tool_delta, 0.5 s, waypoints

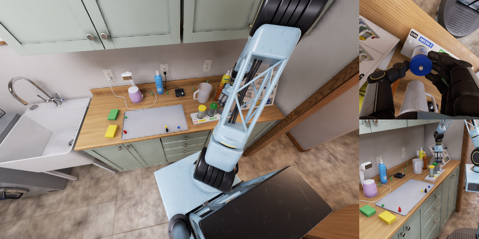R 364 691 657, 0 100 0, -76 0 -65, 50, tips 0 -33 174, 30 28 176, 0 40 178, -30 27 176. Camera 1733, 0 81 58, 100 0 0

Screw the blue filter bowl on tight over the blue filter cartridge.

R505503499500499607485t500520494i500495500m500479496r500495500
